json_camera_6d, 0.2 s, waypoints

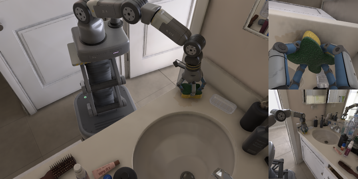R 255 1 917, 14 72 68, 99 -8 -11, 57, tips 0 -36 123, 25 0 122, 0 34 123, -24 0 122. Camera 724, 0 -64 -76
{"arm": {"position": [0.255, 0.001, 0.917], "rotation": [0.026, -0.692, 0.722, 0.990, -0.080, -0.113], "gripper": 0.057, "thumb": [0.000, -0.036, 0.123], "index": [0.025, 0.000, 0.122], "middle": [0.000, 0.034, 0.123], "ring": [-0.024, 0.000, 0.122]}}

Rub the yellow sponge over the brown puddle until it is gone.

{"arm": {"position": [0.256, -0.006, 0.910], "rotation": [0.024, -0.694, 0.720, 0.990, -0.082, -0.112], "gripper": 0.042, "thumb": [0.000, -0.030, 0.122], "index": [0.016, 0.000, 0.120], "middle": [0.000, 0.023, 0.120], "ring": [-0.014, 0.000, 0.119]}}
